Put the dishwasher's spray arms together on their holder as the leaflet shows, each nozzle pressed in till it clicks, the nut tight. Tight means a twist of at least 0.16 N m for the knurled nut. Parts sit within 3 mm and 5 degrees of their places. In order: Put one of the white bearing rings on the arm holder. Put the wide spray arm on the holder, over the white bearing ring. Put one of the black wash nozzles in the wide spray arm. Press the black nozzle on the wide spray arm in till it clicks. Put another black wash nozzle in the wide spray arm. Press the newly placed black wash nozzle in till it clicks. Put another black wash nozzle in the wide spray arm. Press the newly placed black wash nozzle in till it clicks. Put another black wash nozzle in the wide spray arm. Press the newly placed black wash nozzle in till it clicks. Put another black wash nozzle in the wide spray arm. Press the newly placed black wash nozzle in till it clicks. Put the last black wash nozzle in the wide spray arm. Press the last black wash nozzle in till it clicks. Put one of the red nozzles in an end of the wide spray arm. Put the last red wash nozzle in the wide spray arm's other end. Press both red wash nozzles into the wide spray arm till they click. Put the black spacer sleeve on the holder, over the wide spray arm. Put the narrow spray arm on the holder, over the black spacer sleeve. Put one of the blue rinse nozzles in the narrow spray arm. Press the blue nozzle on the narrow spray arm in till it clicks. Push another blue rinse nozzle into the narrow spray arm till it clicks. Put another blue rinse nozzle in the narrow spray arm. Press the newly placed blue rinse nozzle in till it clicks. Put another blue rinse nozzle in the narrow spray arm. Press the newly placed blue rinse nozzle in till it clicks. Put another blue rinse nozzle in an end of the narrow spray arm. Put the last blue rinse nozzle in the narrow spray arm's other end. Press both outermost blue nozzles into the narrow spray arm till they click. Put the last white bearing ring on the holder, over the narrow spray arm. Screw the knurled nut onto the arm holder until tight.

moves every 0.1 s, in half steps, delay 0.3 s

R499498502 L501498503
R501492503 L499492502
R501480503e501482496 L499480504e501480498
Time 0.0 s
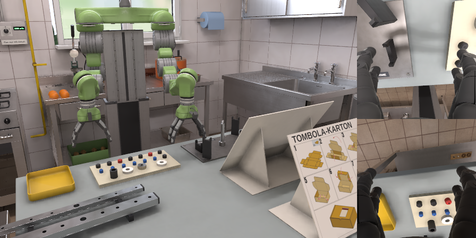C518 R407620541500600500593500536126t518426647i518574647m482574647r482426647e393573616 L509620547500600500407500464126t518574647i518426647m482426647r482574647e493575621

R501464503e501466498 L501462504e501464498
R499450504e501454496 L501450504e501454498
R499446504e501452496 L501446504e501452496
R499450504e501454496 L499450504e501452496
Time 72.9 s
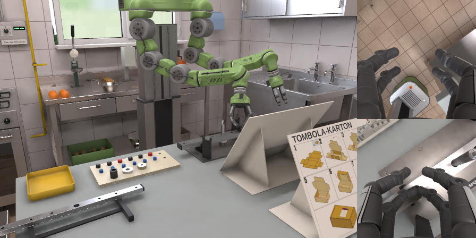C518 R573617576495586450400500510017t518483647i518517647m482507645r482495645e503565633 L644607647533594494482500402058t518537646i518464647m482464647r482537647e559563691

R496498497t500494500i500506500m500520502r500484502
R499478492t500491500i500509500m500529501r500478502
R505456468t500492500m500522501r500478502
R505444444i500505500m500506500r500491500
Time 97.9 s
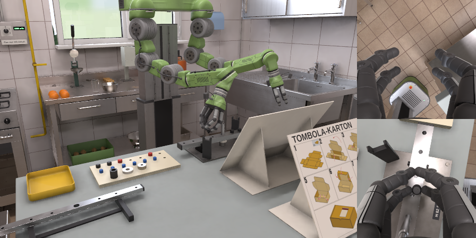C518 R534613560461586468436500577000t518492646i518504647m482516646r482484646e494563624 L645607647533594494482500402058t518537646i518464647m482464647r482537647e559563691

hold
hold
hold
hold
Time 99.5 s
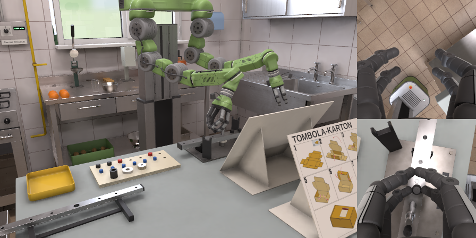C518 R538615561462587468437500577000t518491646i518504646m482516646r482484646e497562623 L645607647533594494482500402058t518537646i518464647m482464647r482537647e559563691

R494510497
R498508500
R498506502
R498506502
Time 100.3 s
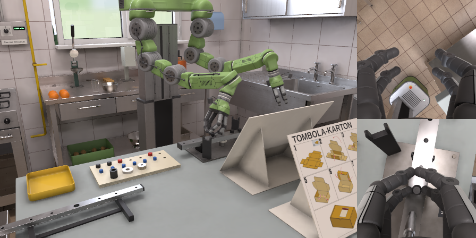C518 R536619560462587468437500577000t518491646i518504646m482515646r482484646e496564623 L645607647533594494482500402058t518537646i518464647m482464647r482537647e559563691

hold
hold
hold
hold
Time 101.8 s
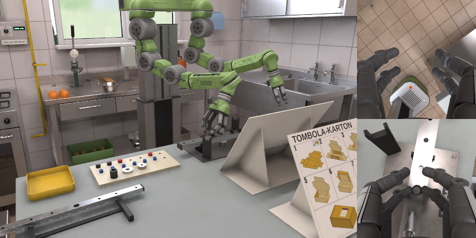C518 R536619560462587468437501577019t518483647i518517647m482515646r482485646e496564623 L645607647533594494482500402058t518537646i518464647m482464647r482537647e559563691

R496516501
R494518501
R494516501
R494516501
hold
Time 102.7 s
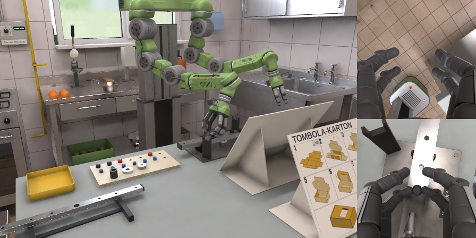C518 R537620560462587468437501577019t518483647i518517647m482515645r482486645e496565622 L645607647533594494482500402058t518537646i518464647m482464647r482537647e559563691

R494504501i500499500m500496499r500504499
R494498501t500499500i500501500m500501500r500499500
R494498501t500497500i500502500m500501500r500499500
R494496501t500496500i500504500m500502500r500499500
R494486501t500496500i500504500m500502500r500498500
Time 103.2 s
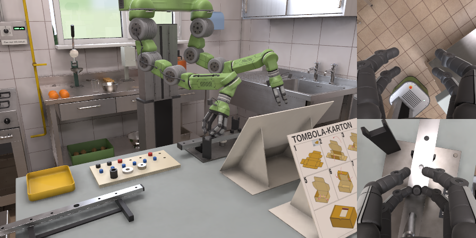C518 R536620560462587468437501577017t518483647i518516647m482515645r482485646e496565622 L645607647533594494482500402058t518537646i518464647m482464647r482537647e559563691

R496478501t500498500
R497474504t500499500
R498476502m500501500r500498500
Rm500502501r500498501
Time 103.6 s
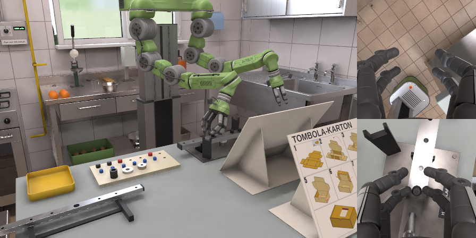C518 R536618560462587468437500577025t518479647i518520647m482518645r482483646e495564623 L645607647533594494482500402058t518537646i518464647m482464647r482537647e559563691

R498494500r500498501
Rm500502501
Rr500499500
R496500501t500505500i500495500m500491500r500509500
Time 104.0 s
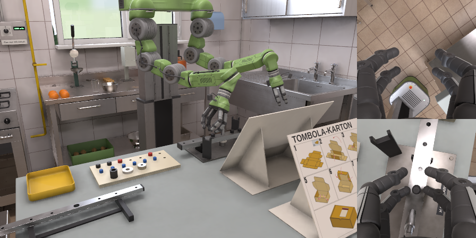C518 R536615560462587468437500577026t518479647i518521647m482520646r482480646e496563623 L645607647533594494482500402058t518537646i518464647m482464647r482537647e559563691

Rm500488499r500512499
Rm500487498r500513498
Rm500490498r500509498
hold
Rm500497499r500503499
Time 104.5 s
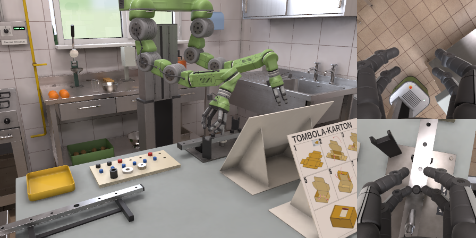C518 R536615560462587468437500577020t518482647i518518647m482514647r482486647e495563623 L645607647533594494482500402058t518537646i518464647m482464647r482537647e559563691

hold
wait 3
R498502502
R500506502
R500506502
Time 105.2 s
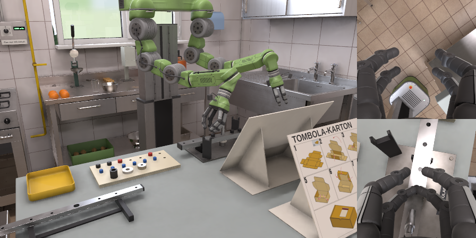C518 R536615560462587468437500577017t518484647i518516647m482506645r482493645e496563623 L645607647533594494482500402058t518537646i518464647m482464647r482537647e559563691

R496504501
R494504501
R494508501
R496512501
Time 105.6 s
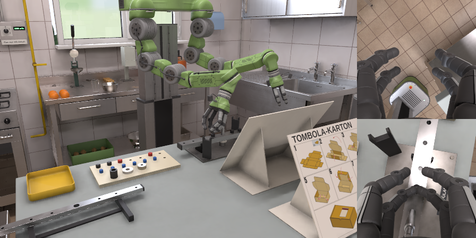C518 R536616560462587468437500577017t518484647i518516647m482507645r482493645e496563623 L645607647533594494482500402058t518537646i518464647m482464647r482537647e559563691

R496520501m500496499r500504499
Rm500493498r500506498
R496518501m500491497r500507497
Rm500489497r500509497
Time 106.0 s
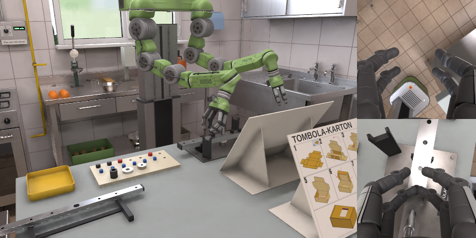C518 R536617560462587468437501577017t518484647i518516647m482507645r482494645e496564623 L644607648533594494482500402058t518537646i518464647m482464647r482537647e559563691

Rm500488497r500510496
R495512503m500491498r500508497
R496496501m500497499r500503499
R492480499t500499500i500501500m500502500r500499500
R467470488500494502500t500496500i500504500m500511500r500490500
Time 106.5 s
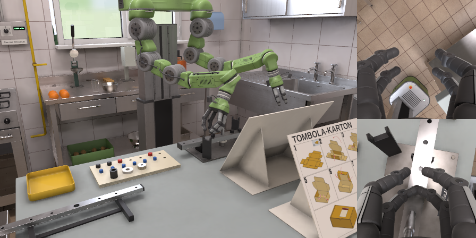C518 R536617560462587468437501577017t518484647i518516647m482506645r482494645e496564623 L644607647533594494482500402058t518537646i518464647m482464647r482537647e559563691

R439472479500486500500t500491500i500510500m500517501r500484501e453502512
R412484471500482500500t500491500i500510500m500517501r500483501e437512516
R397492464500484500500t500495500i500506500
R393500460500484502500
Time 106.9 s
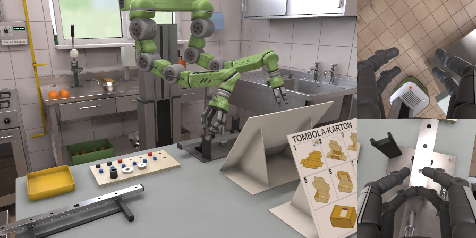C518 R532613558462587467434500575022t518481647i518518647m482511645r482489645e490564624 L645607647533594494482500402058t518537646i518464647m482464647r482537647e559563691

R396504456500484502500
R398508456500484502500
R398506458498484500500
R397508460498486500500
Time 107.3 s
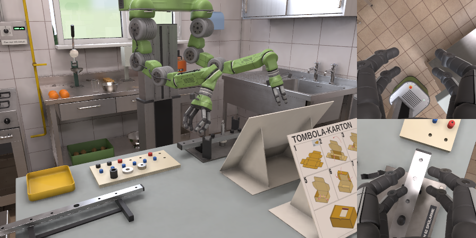C518 R511612550467587463425500566036t518474647i518526647m482525646r482475646e476568628 L644607647533594494482500402058t518537646i518464647m482464647r482537647e559563691

R395508462498486502500
R395508462500486502500
R395510460500486502500
R398512458498488502500
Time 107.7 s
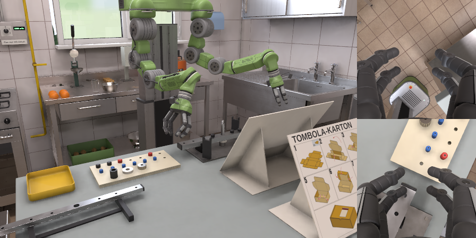C518 R493614542472587460419501558036t518474647i518526647m482526646r482474646e468571631 L645607647533594494482500402058t518537646i518464647m482464647r482537647e559563691

R398514458498488500500
R397514460498488500500
R397516460500488502500
R397518460500488502500
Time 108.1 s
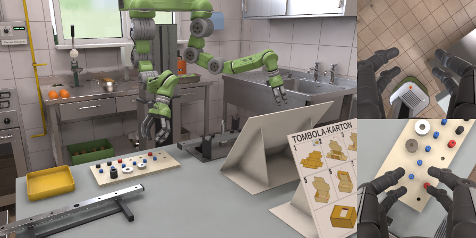C518 R468616532476587457413500549036t518474647i518526647m482526646r482474646e460573632 L644607647533594494482500402058t518537646i518464647m482464647r482537647e559563691

R399518461498488500500
R399520461498490500500
R399522461498492500500
R405524462500494502500
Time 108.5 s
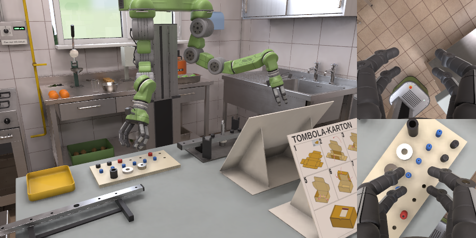C518 R449619524479587455409500542036t518474647i518526647m482526646r482474646e456574628 L644607647533594494482500402058t518537646i518464647m482464647r482537647e559563691

R413526465500496502500
R434520473
R454514482
R477506492
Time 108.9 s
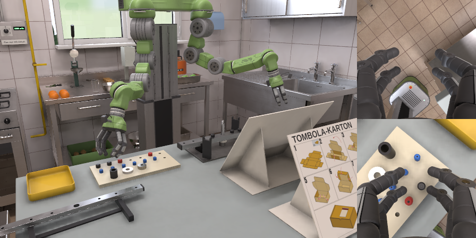C518 R426625514482587454406500535036t518474647i518526647m482526646r482474646e449573618 L644607647533594494482500402058t518537646i518464647m482464647r482537647e559563691

hold
hold
hold
hold
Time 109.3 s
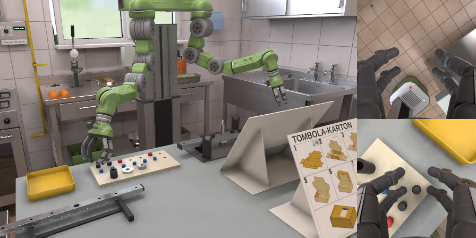C518 R417628510483587454406500535036t518474647i518526647m482526646r482474646e446572615 L644607647533594494482500402058t518537646i518464647m482464647r482537647e559563691

hold
R502500502
hold
R501498504
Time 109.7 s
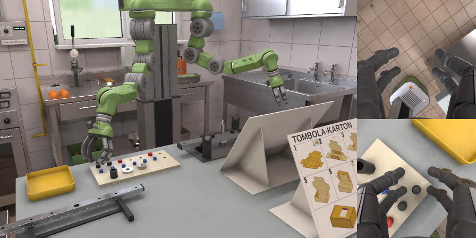C518 R417628511482587453406500535036t518474647i518526647m482526646r482474646e446572615 L644607647533594494482500402058t518537646i518464647m482464647r482537647e559563691

hold
hold
hold
R500508502t500506500i500495500m500496501r500504501
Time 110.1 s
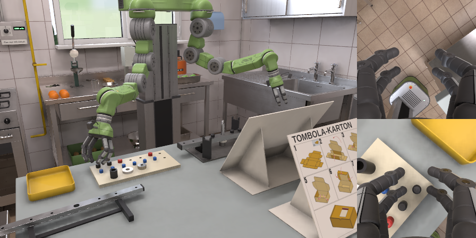C518 R418628511482587453406500535036t518474647i518526647m482526646r482474646e447573615 L644607647533594494482500402058t518537646i518464647m482464647r482537647e559563691

R500516502
R501516504t500506500i500495500m500495500r500505500
R501510504t500506500i500495500m500494500r500506500
R500504502t500506500i500495500m500494500r500506500
R500500502t500506500i500495500m500495500r500506500
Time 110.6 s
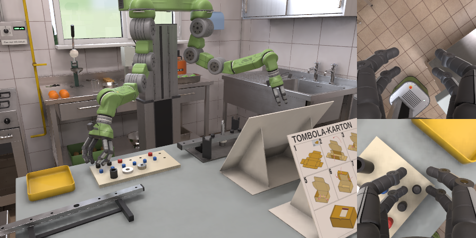C518 R418630511482587453406500535028t518478647i518523647m482523647r482477647e447573615 L644607647533594494482500402058t518537646i518464647m482464647r482537647e559563691

Rt500506500i500495500m500494500r500506500
R500500502t500506500i500495500m500494500r500506500
Rt500506500i500495500m500499500r500501500
R500502502t500506500i500494500m500500499r500500499
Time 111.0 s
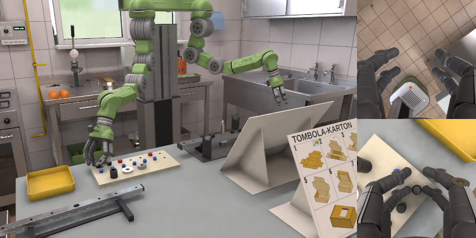C518 R418632511482587453406500535015t518486647i518517647m482517647r482483647e447573615 L644607647533594494482500402058t518537646i518464647m482464647r482537647e559563691

R500504502i500494500
Ri500494500m500499499
Rt500501499i500497499m500498499r500502499
Rt500508496i500490495m500488496r500512496
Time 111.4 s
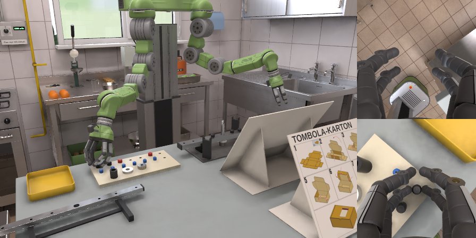C518 R418632511482587453406500535002t518493647i518511647m482517648r482484648e447573615 L644607647533594494482500402058t518537646i518464647m482464647r482537647e559563691

Rt500511495i500486493m500484494r500516494
R500496502t500504498i500496498m500494498r500506498
R502482500
R505462495
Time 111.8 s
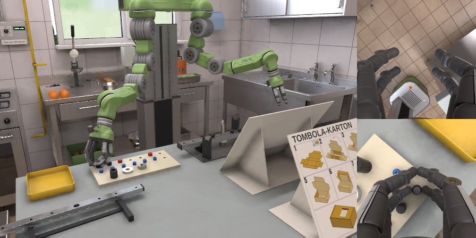C518 R418632511482587453406500535000t518496646i518507646m482515646r482485646e447573615 L644607647533594494482500402058t518537646i518464647m482464647r482537647e559563691

R523450482i500496498
R547446473500498500500
R576450480t500503498
R594456498500498500500
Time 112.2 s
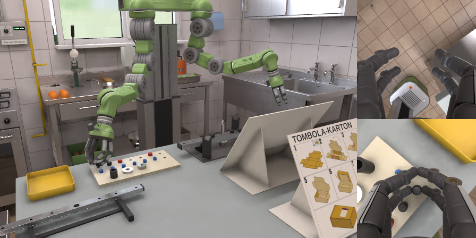C518 R419627510482587453406500535000t518496646i518508647m482516646r482485646e447572614 L644607647533594494482500402058t518537646i518464647m482464647r482537647e559563691

R603466515500496500500t500502499i500496498
R605470524
R604476532
R602480535500496498500e528496527
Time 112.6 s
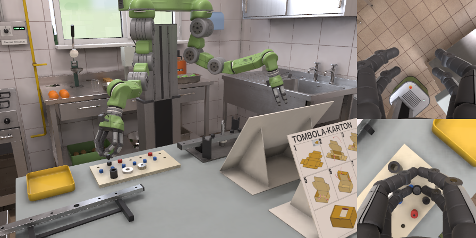C518 R436618507483587453406500534000t518496646i518508646m482516646r482485646e453570614 L644607647533594494482500402058t518537646i518464647m482464647r482537647e559563691

R601486539e526496527
R601490541e526498527
R600490543500498500500
R600492547500496500500
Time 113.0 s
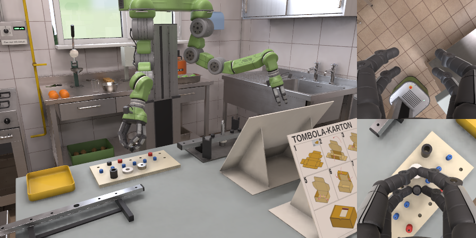C518 R458613513484586452405500531000t518495646i518508646m482516646r482485646e459570620 L644607647533594494482500402058t518537646i518464647m482464647r482537647e559563691

R599494551
R597496553500498498500
R595496552500498498500
R594500556
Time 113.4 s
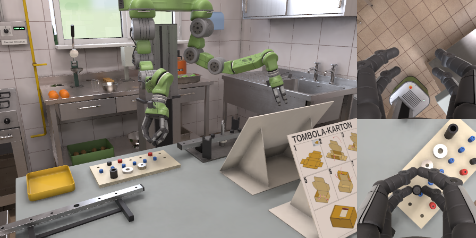C518 R477611521485586452405500530000t518495646i518508646m482516646r482485646e463570624 L644607647533594494482500402058t518537646i518464647m482464647r482537647e559563691

R592500558500498500500i500497499
R591502562
R589504564502496498500
R586506567
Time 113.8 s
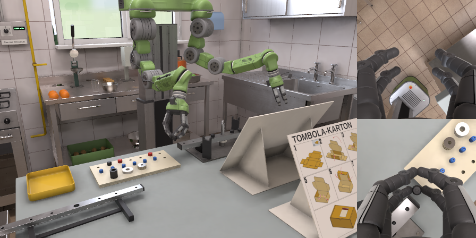C518 R500611534485586451404500529000t518495646i518508646m482516646r482485646e469570629 L644607647533594494482500402058t518537646i518464647m482464647r482537647e559563691

R578510568
R570512567
R552510553
R534506538
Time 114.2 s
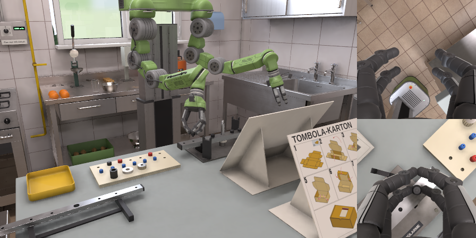C518 R519612548486586451404500527000t518495646i518508646m482516646r482485646e474570632 L645607647533594494482500402058t518537646i518464647m482464647r482537647e559563691

R515502519
hold
R496500501500500500500
hold
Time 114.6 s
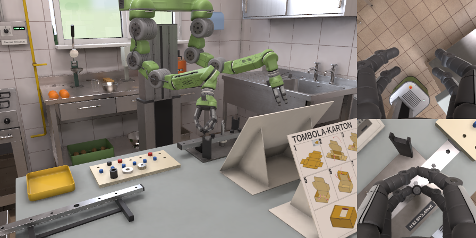C518 R530614558486586452404500527000t518495646i518508646m482516646r482485646e476570634 L645607647533594494482500402058t518537646i518464647m482464647r482537647e559563691

hold
hold
hold
hold
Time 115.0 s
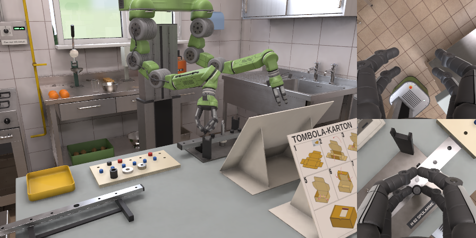C518 R530614558486586452404500527000t518495646i518508646m482516646r482485646e476571634 L645607647533594494482500402058t518537646i518464647m482464647r482537647e559563691

R496498499
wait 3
R495504491
R493508483
R491510480
R493510483
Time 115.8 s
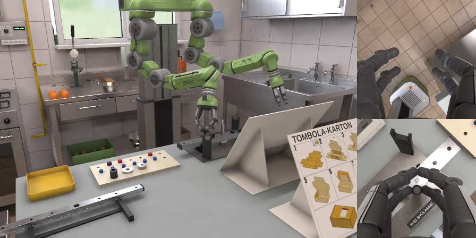C518 R529614558486586452404500527000t518495646i518508646m482516646r482485646e476571634 L645607647533594494482500402058t518537646i518464647m482464647r482537647e559563691

R495510491
R496510497
R496508501
R498508502
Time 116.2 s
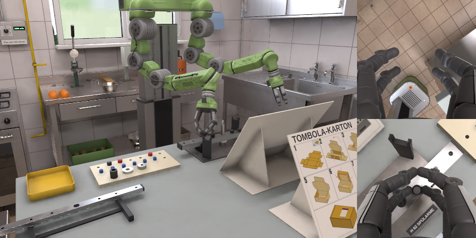C518 R528617554486587452404500527000t518495646i518508646m482516646r482485646e477571632 L645607647533594494482500402058t518537646i518464647m482464647r482537647e559563691

R498506502
R498506502
hold
hold
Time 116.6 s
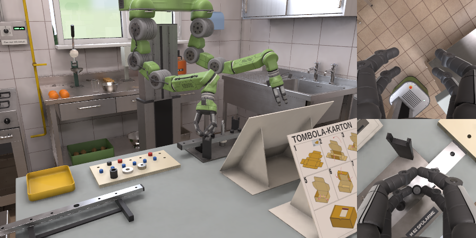C518 R528618554486586452404500527000t518495646i518508646m482516646r482485646e477572632 L645607647533594494482500402058t518537646i518464647m482464647r482537647e559563691

hold
Rt500487500i500509500m500485494r500515494
hold
Rr500514494
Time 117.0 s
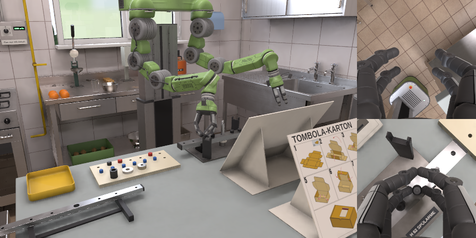C518 R528619554486586452404500527000t518495646i518508646m482516646r482485646e477572632 L645607647533594494482500402058t518537646i518464647m482464647r482537647e559563691

Rt500497500
Ri500500501
Rt500501500
Ri500499500
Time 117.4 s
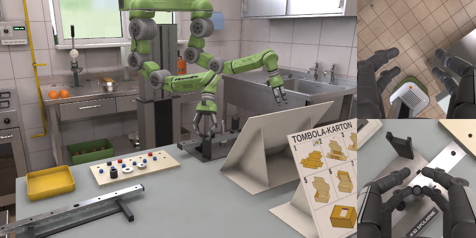C518 R528619554486586452404500527018t518483646i518517646m482515646r482486646e477572632 L645607647533594494482500402058t518537646i518464647m482464647r482537647e559563691

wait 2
R496508499
R496512499
R496516499
R496518499
R496518499
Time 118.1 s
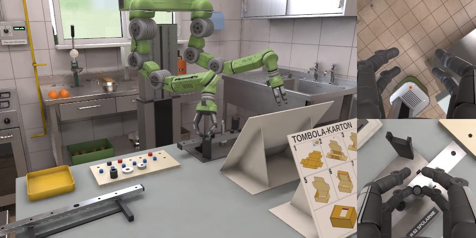C518 R528619554487586452404500527016t518484646i518516646m482515646r482486645e477572632 L645607647533594494482500402058t518537646i518464647m482464647r482537647e559563691

R496518501
hold
hold
R496506501m500492498r500510497
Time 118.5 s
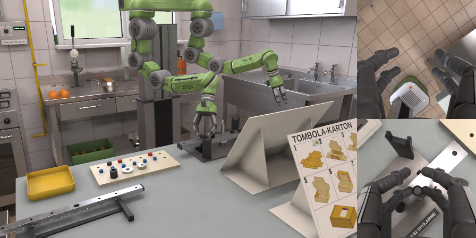C518 R528620553487586451404501527016t518484646i518516646m482516646r482487645e477572632 L644607647533594494482500402058t518537646i518464647m482464647r482537647e559563691

R496500501m500497499r500503499
R496498499m500501500r500499500
R496496501t500498500i500502500
R496488501t500497500i500503500m500501500r500498500
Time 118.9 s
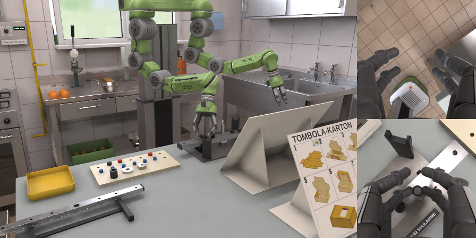C518 R528620553487587452404500527016t518484646i518516646m482516646r482486645e477572632 L645607647533594494482500402058t518537646i518464647m482464647r482537647e559563691

R496480501t500497500i500504500m500502500r500498500
R498474500t500497500r500498500
R498476502i500503500m500502500r500497500
R498484502t500498500m500502500r500496501
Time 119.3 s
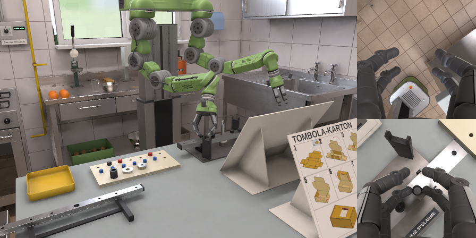C518 R528619553486587452404500527020t518481646i518518646m482518646r482484645e476572632 L645607647533594494482500402058t518537646i518464647m482464647r482537647e559563691

hold
R498498500i500501500r500497501
Rm500501501
Rt500505501i500495500m500491501r500509501
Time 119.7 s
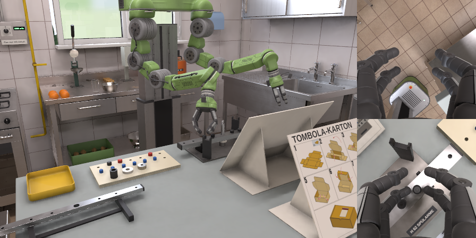C518 R528615553486586452404500527026t518479646i518521647m482520646r482481646e477571632 L645607647533594494482500402058t518537646i518464647m482464647r482537647e559563691

Rm500489499r500511499
Rt500504500m500487498r500512498
Rm500489498r500511498
hold
